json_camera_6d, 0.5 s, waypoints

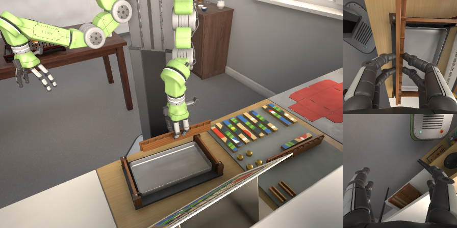R -581 -128 989, 3 79 61, 96 15 -24, 126, tips 18 -74 147, 18 74 147, -18 74 147, -18 -74 147. L 23 72 883, 4 79 61, 40 55 -73, 10, tips 18 12 146, 18 -14 146, -18 -14 146, -18 12 146. Base. Camera 721, -3 -79 -61
{"right": {"position": [-0.581, -0.128, 0.989], "rotation": [0.277, -0.598, 0.752, 0.960, 0.145, -0.238], "gripper": 0.126, "thumb": [0.018, -0.074, 0.147], "index": [0.018, 0.074, 0.147], "middle": [-0.018, 0.074, 0.147], "ring": [-0.018, -0.074, 0.147]}, "left": {"position": [0.023, 0.072, 0.883], "rotation": [0.915, -0.277, 0.293, 0.401, 0.550, -0.733], "gripper": 0.010, "thumb": [0.018, 0.012, 0.146], "index": [0.018, -0.014, 0.146], "middle": [-0.018, -0.014, 0.146], "ring": [-0.018, 0.012, 0.146]}, "base": [0.000, 0.000, 0.000]}

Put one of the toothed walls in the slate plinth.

{"right": {"position": [-0.582, -0.127, 0.989], "rotation": [0.277, -0.597, 0.752, 0.960, 0.145, -0.238], "gripper": 0.126, "thumb": [0.018, -0.074, 0.147], "index": [0.018, 0.074, 0.147], "middle": [-0.018, 0.074, 0.147], "ring": [-0.018, -0.074, 0.147]}, "left": {"position": [-0.038, 0.087, 0.881], "rotation": [0.919, -0.267, 0.290, 0.393, 0.556, -0.732], "gripper": 0.000, "thumb": [0.018, -0.003, 0.139], "index": [0.018, 0.008, 0.135], "middle": [-0.018, 0.008, 0.135], "ring": [-0.018, -0.010, 0.135]}, "base": [0.000, 0.000, 0.000]}
